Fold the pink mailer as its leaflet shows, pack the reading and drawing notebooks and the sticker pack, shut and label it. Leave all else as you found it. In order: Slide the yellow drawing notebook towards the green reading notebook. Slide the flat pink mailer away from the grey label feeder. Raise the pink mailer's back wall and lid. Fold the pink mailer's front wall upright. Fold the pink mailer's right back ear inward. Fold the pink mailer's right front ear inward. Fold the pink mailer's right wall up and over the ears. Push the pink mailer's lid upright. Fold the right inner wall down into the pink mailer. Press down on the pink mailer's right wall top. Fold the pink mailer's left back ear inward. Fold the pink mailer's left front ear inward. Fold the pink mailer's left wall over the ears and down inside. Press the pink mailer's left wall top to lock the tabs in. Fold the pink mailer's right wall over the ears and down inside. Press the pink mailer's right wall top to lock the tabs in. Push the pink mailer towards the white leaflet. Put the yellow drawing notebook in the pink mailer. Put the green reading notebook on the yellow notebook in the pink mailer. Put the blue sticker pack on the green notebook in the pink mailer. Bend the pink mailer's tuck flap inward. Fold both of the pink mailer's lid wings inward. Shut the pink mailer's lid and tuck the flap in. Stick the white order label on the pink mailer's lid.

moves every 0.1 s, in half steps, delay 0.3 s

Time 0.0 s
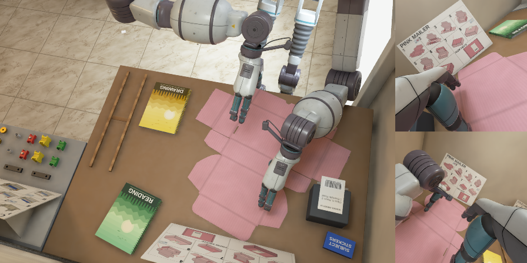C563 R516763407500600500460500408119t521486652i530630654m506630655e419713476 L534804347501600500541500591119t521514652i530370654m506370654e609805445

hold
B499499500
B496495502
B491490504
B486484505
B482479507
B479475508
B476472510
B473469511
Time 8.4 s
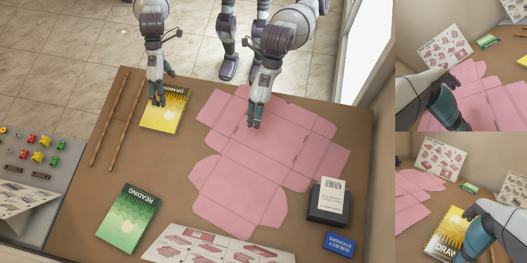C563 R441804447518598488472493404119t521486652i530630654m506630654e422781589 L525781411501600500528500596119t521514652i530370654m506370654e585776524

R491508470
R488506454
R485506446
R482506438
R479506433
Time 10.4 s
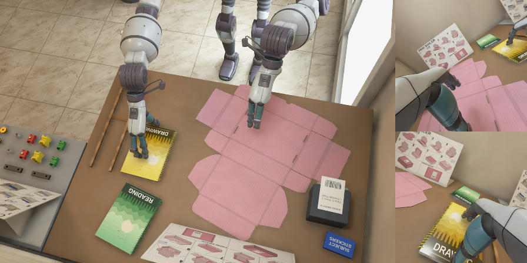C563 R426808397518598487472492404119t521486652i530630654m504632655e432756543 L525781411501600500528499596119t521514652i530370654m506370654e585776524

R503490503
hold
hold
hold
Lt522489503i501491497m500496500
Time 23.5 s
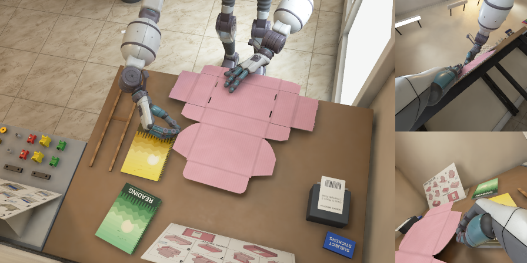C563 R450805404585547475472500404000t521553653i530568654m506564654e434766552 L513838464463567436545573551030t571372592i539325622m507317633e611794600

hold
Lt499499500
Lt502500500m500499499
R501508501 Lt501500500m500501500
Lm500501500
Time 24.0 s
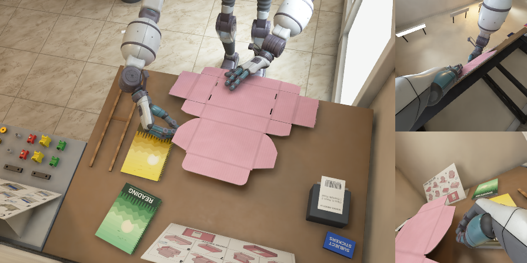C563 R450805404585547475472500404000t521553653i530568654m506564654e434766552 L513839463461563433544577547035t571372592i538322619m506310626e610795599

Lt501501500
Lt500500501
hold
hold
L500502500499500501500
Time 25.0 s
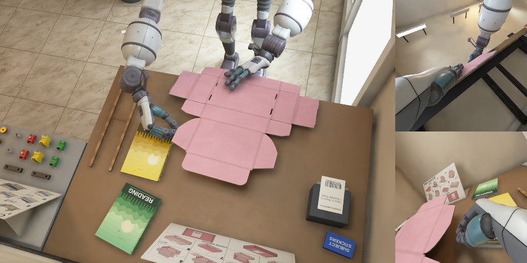C563 R451806403585547475472500404000t521553653i530568654m506564654e435766552 L513839463461562432543577546035t573372592i538322619m506311626e610795599

R569506480 L502492511520500492500
R553504484 L505486517530500489500
R530502491 L508484520533500489500
L509484519534500490500t500500501
L508488520535500487500
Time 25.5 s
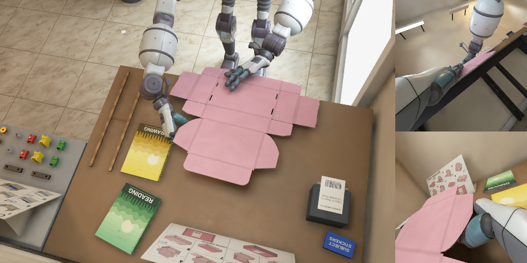C563 R472809397585547475472500404000t521553653i530568654m506564654e446766546 L513839464463568437545573551035t573372591i538322619m506311626e611794600

R500500506500498500500t501505498i499496499m500499500 L506490519535500485500t501501500
R504496513500494503500t501512496i499492498m500497499 L509496516532500482500t498499500m500502503
R506484522501488504500t501511496 L509500513526500481500m501502504e488504484
R510468532501482507500t501509497i500493498 Lt498499500e489504488
R512458540501474507500t502506498i500495498m500499499 L501510501510502493500t501500500m500507509
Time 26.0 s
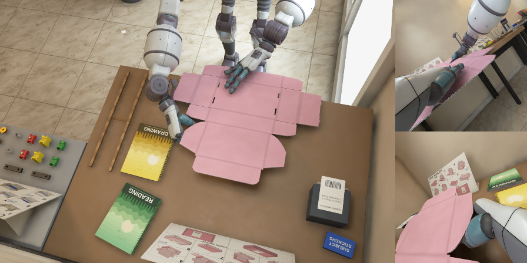C563 R476809396585547476472500404000t521553653i530568654m506564654e448766546 L516835470471587460552549570038t575373592i537322618m506307621e612794601

R516462547501468507500t502508497i500494497m500498499 Lt501500500i500505506m500510513
R518468549501468510500t502510496i499493497 L499514499t499500500i500506507m500512515
R522478553501470510500t502514494i499489496m501496498 L499516499509500495500t501500500i500505506m500512515
R523488560501472507500t503517493i499486494m501494497e472508523 Lt499499500i500505506m500513515
R523494563500478506500t504520491i500484493m501493496e473516533 Lm500513514
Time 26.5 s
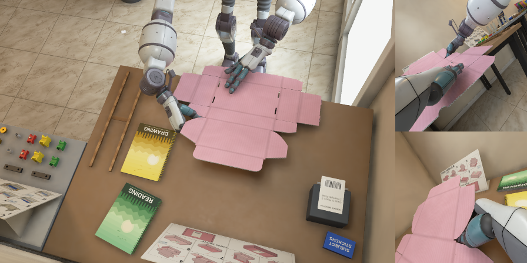C563 R478802406585552492491500400000t521555653i530568655m505563654e442767549 L518834473477592468554540574041t575373592i538320616m506303616e612794600

R520500560500488503500t504521491i500483493 L497518494506500495500i499505505
R519504556500502500500m501493497 L495526491497500497500t498499500m500512512
R516510553501512499500 L496530493494500497500t499500500
R516516550500516500500t503518492i497486494 Lm500510511
R515522549500518500500t501510495i498491496m499496498 L500518497t501501500m500510510
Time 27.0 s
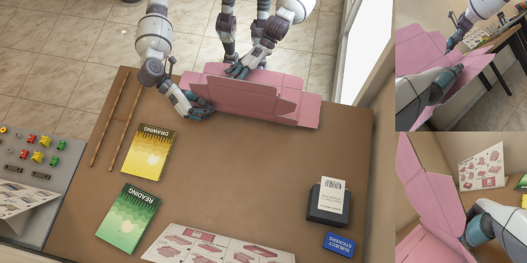C563 R483799422581558509512500401000t521557652i531567654m506563653e435770556 L517834472475591466554542573036t574372592i538323620m507309624e613794600

R513530547501522499500t500503498i499496498m499499499 Lt498500501i499504505
R510526537501520499500t501501499i500497499m499499500 Lm500508508
R506518522
R502512496501496499500 Lt497500501i500503503m500508508
R495496464504480499500 L499518496m501507508
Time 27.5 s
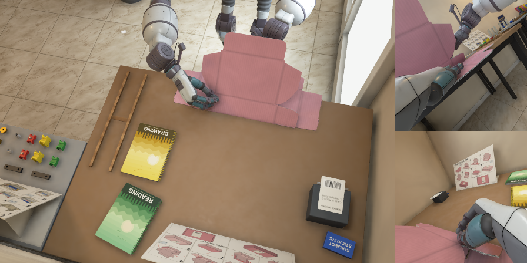C563 R487802435582558497497500400000t521556651i531568654m505565654e434781576 L517836471474588461554547570034t574372591i538324620m506312627e613794601

R487484439504472499500t502504500i499496499m501494498 Lt501501501m501507508
R478476423501474499500t502504500 Lm501507508
R478486423500484500500t502505499 Lt503501501m500507507
R478504428500500500500t501500499i500499499m500499499
R480524437500514497500 Lt499500501m500506506
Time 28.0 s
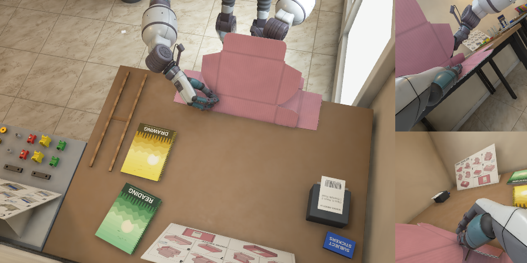C563 R486801432582557503504500400000t520554652i530568654m505564655e434777569 L517836472474588461553547570034t570372591i537323620m506311627e613794601

R480540445502526493500 Lt500500501
R485538460502526493500t501501500
R492524480500516497500 Lm500505505
Lt501501501
Ri500498500 Lt500501501i499503504
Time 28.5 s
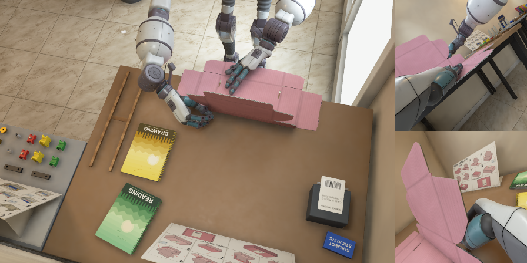C563 R481803414584554502503500400000t520553652i530568654m505564654e439767551 L517836471474588461553547570034t572372592i538323620m506312627e612794601

hold
Li499502503m500504505
Rt501502500
R499502496 Lt500500501
R497502494 Lt499500501i500502503m499504504
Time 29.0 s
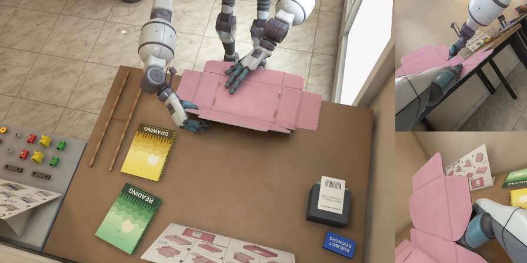C563 R480805411585553497496500400000t520553652i530568655m505564654e441768552 L517836471474588461553547570034t572372592i538323620m506312627e613794601

Lt500501501i500502502
Li500501501
Lt501501502i500503503
Lt499500502i500503503
Li500502502m500503504
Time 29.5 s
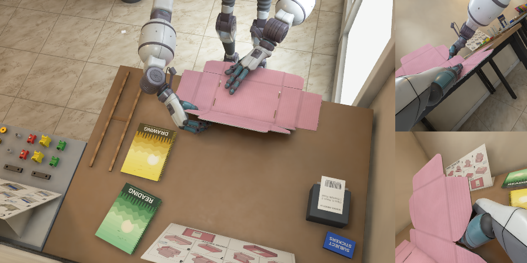C563 R480805411585553496496500400000t520554653i530568655m505564654e441768551 L517836471474588461553547570035t572371591i537322619m506311626e612794601

Lt500501501m500503503
Lt500500501i501501501
Lt501501501i501501500
Li501501500m500502503
Li500501500m500502503
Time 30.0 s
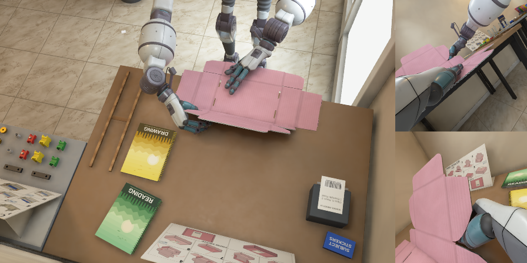C563 R480805411585553496496500400000t520554653i530568655m505564654e441768551 L517835471474588461553547570034t572372592i537323620m506311627e613794601

Lt501501501i500501499
Li501501498m500502502
Li501500497m500502501
Lt501501501i501499496m500502502
Li500499496m500503503
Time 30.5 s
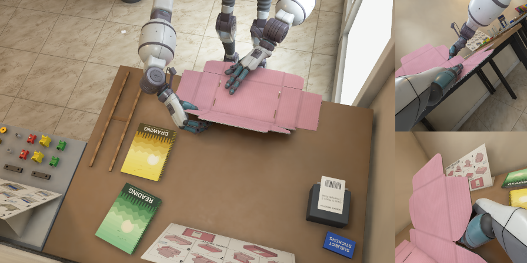C563 R480805411585553496496500400000t520554653i530568655m505564654e441768551 L517836471474588461553547570035t572372592i537323620m506311627e613794601

Li500497494
Lt500501502i500500501m500504505
Li500498500m500505506
Li499503507
Lt501502502i499502504
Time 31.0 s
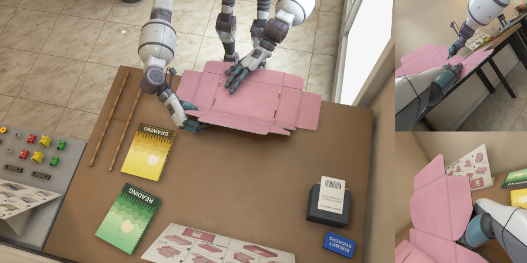C563 R480805411585553496496500400000t520554653i530568655m505564654e441768551 L517836471474589462554546571036t573372591i538321614m507309624e612794601

Lt502502502i499503505m499506507
Lt501502502i500502503
hold
hold
Lt500501502i500502502
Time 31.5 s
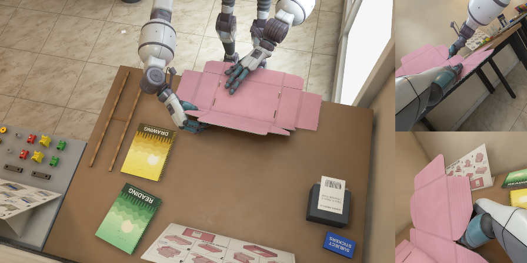C563 R480805411585553496496500400000t520554653i530568655m505564654e441768551 L517836471474589462554546571036t573372591i538321617m507309624e612794601

Lt499501503m500506506
Li500503503
Lt500501502
Li500503503m500506506
Li500503503m500506507
hold
Li500503504
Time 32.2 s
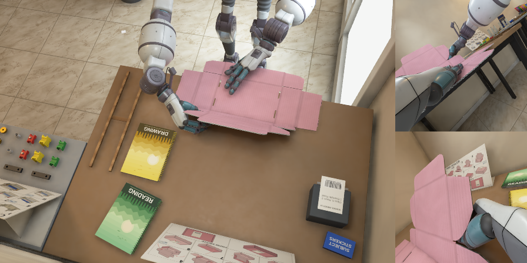C563 R480805411585553496496500400000t520554653i530568655m505564654e441768551 L517836471474589462554546571035t573372592i538322618m506310625e612794601

Li500504505
R499500499
R473490509500492506500t501496500i500503500m500504500 Li500503504
R437476523499482511500t501484502i500511501m500511501
R411464533499474514500t501470501i500524500m499527502 L499516499m499505506
R406464537498472515500t501469501i500527500m500529501
R420466540496470517500t501474499i500518499m501520499 Li500502503
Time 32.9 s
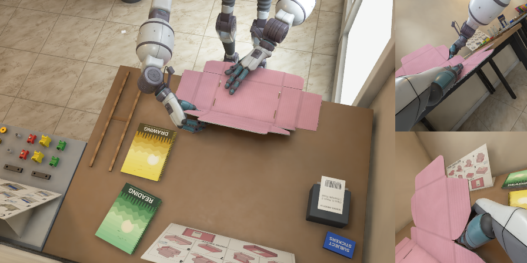C563 R476804413583555499500500400000t521552653i530569655m505566654e439768551 L517836471474589462553546571035t573372592i538322619m507311626e613794601

R437468547498468518500t501481498i500509499m501510498 Li500502502m500504505
R464472555496468520500t500494499i500503500e449476512 Li500501502m500504504
R487474560495468521500t500501500 Li500503503m500503504
R511480566493468522500 L501498499i500502502m500504504
R527484565492470521500 L504474499506498495500i500502501m500503503
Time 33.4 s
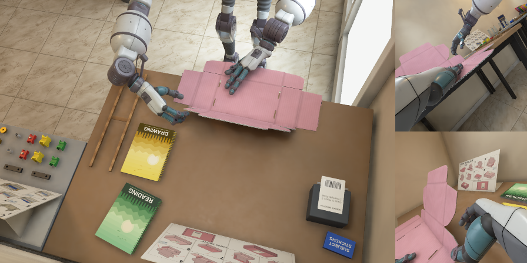C563 R456795425571568518525499403062t522514653i530597654m506597654e425759551 L517836471474588461553547571035t572372592i538322619m506310626e612794601

R540488558491470519500 L521448505500494497500t500501501i500503502m500505504
R549494548489470518500 L547432516494490503500t500500499i500500499
R559498535488468516500 L568426527490488507500t500499499i500498499m500496495
R568504521488468516500 L576428530487486509500m500494493
R578512505487468515500 L578430529485484511500t500499499i500499499
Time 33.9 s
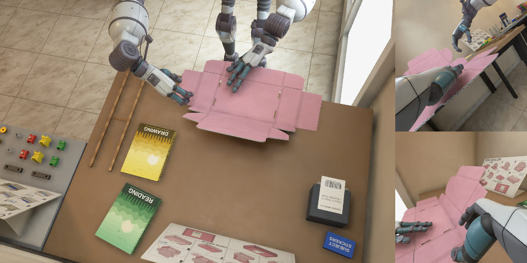C563 R460791441550582528551498414061t522517653i530598655m506598654e415760559 L520828472476589461552546572031t572373593i537325621m506318635e612794603

R581520491488468514500 L578430529485484511500m500494493
R586522484487470512500 L576430530487484509500
R589522481484470512500 L576432530487484509500t501500500
R589526481484470512500 L554452521490488507500m500495494
R590526480484470512500 L524480508t499500500
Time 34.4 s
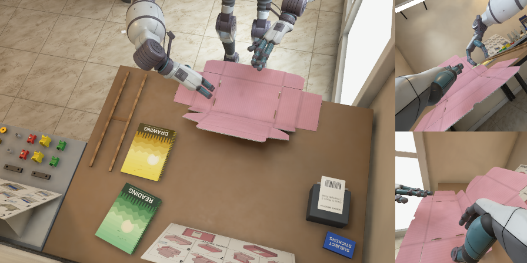C563 R478794444529591528574497433061t522517653i530598655m506598654e420760555 L540808480474581447537559572032t573372592i538323620m506316633e619788623

R586542478490478509500 L504498499497498500500
R579558477494488505500 Lm500496495
R554548485497494503500 Lm500496495
R524520497
Lm500496495
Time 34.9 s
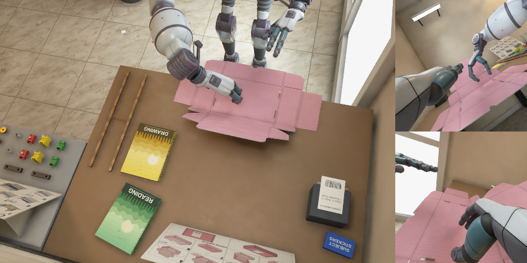C563 R501803439513597522588498453061t522517653i530598655m506598654e435758544 L549799483475577441530564571033t573372592i538323619m506314631e620784635

R497502503
hold
Lm500496494
R500500500
L501502499
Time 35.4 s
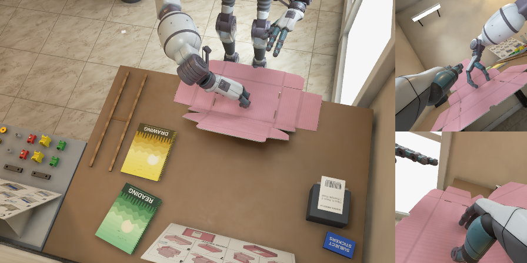C563 R506807438512597521589499454060t522517653i530598655m506598654e441759541 L549799483475577441530564570034t573372592i538323619m506313630e619784635

hold
R501500501
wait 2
Lt501500500i500501501m500497496
Lt516513508i498508509m500503502
Lt527545529i495523522m500519514
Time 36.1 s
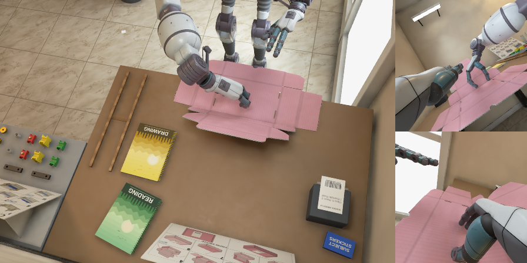C563 R506807438512597521589498454060t522517653i530598655m506598654e441759541 L549799483475577441530564570034t573372592i538323619m506313629e620784635

Lt511581550i494536528m500536521
Lt466607555i495535523m499548519
Lt430599535i497522512m499536510
Lt435565512i498514506
Lt467529499i499507503m500507500
Lt485512497
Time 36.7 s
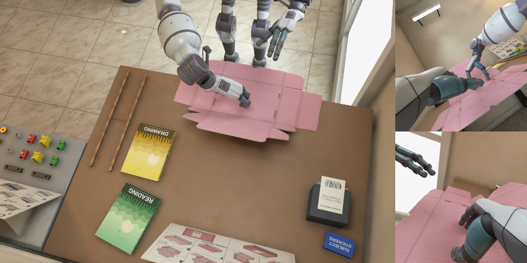C563 R506807438512597521589498454060t522517653i530598655m506598654e441759541 L549800483475577441530564570074t589447641i532357648m506349651e620784635

hold
R500504500 L500502500t494497500i500506501m500502500
R500516500 L500510497499498501500t498492501i500509501m500506500
R501526499500502500500 L499518493496496501500t499489501i500511501m500509500
R501528499 L499522493496496501500t500489500i500510500m500511500
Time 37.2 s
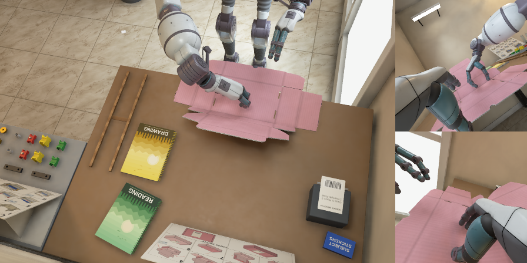C563 R506807438512597521589498454060t522517653i530598655m506598654e441759541 L549800483475577441530564570119t524512653i530370653m505370654e620784635

R500524497 L498520491496494501500t500490500i500510500m500511500
R497530500 L499520490496494501500t500490500i500510500m500511500
R496536501m499503502 L501522489497494500500t500490500i500510500m500511500
Rt499501500 L499522487499496501500t500489500i500511500m500511500
R496536501m498504503 L498522486497496503500t500491500i500511500m500511500
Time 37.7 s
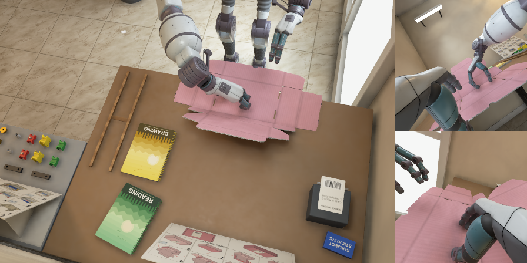C563 R507811437513597520589497454059t522517653i530598655m507596653e443760542 L549803481476574438527567569093t522497654i530386655m506382654e614785637

L498520483496494501500t500491500i500511500m500511500
R496536501m497505504 L498520483496494501500t500491500i500511500m500511500
L498518483496494501500t500492500i500511500m500511500
Rm497506505 L499518484497494500500t500491500i500511500m500511500
Rt498502501m497507505 L499518484496494501500t500490500i500506500m500511500
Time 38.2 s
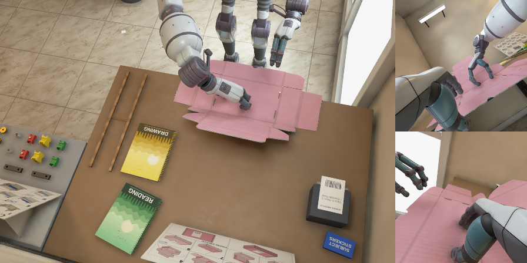C563 R507811437513597519589497454060t522517653i530598655m507596652e443759542 L549809479478572434523569568061t521483654i530403655m506400654e607787638

Rm497508505 L498518480t500490500i500506500m500505500
Rm497509505 L494516467t500496500m500505500
Rt498502500 L489510456t500496500m500503500
Rt498502500m497510504 L488504451t500496499i500503499m500502500
L488494457t501490497i500507498m500503499
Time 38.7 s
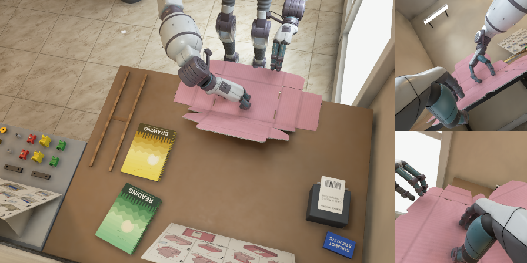C563 R507811437513597519589497454059t522517654i530598655m506595653e443760542 L549814476480569431519572567032t521469654i530416655m506416654e600789638

Rm497511505 L493468474504498499500t500498499i501500500m500501500
Rm497512505 L496448484507498499500i500498501
L498448486509500498500i500496501
Rt498503499m496513504 L497460481513500496500t500497500
Rm496514504 L493472474520500495500
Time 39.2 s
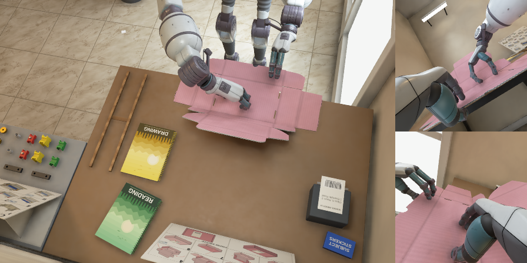C563 R507811437514597518589496454059t522517654i530598655m506595654e442760542 L547813468481570431519571568022t522464652i530423654m506420654e597792630

L490478468526502493500t500492499e500516438
Rm497514504 L490484466529502493500t500490499e521514422
Rm497515504 L492492467530500491500t502489498e534510412
Rt498501500 L492498467533500492500t503488498e540504401
L490504468534500490500t503488498e539502394
